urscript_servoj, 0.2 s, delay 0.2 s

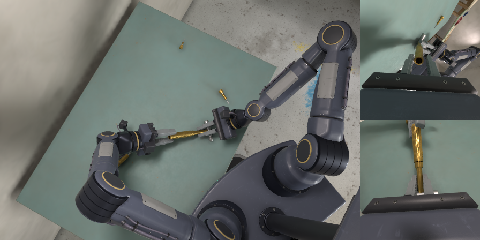R joints 44 68 38 136 -9 -22 90, 350 -12 31, 33 76 -56, 91 -40 -1, 14. L joints 13 52 -1 97 34 70 152, 396 90 84, -36 -82 -45, 26 -55 79, 31. Torso joints 573. Base. Camera 216 189 1212, 18 -14 -97, -61 -79 0
servoj([0.7628, 1.1865, 0.6589, 2.3739, -0.1581, -0.3873, 1.5721]) # right
rq_move(223) # right
servoj([0.2187, 0.9027, -0.0156, 1.6995, 0.5923, 1.2155, 2.6476]) # left
rq_move(184) # left
set_torso([0.573])
set_base([0.000, 0.000, 0.0000])

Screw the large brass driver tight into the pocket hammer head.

servoj([0.7686, 1.1890, 0.6615, 2.3747, -0.1630, -0.3862, 1.5712]) # right
rq_move(253) # right
servoj([0.2220, 0.9018, -0.0136, 1.7000, 0.5941, 1.2139, 2.6429]) # left
rq_move(255) # left
set_base([0.000, 0.000, -0.0001])
